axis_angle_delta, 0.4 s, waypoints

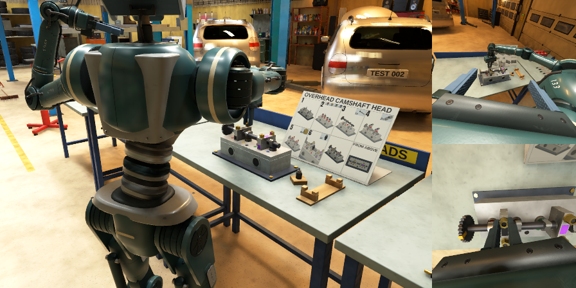R 609 -68 153, 0 0 -100, -27 -96 0, 16. L 239 270 531, 55 -77 -31, -81 -58 0, 110. Base. Camera -661 -530 554, 84 41 -35, 43 -90 -1

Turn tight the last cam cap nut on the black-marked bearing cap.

right position: -0.1 0.1 0.1; rotation: 0.00 0.00 -1.00 51.5; gripper: 0.9
left position: -0.1 0.0 0.0
base: 0.0 0.0 0.0
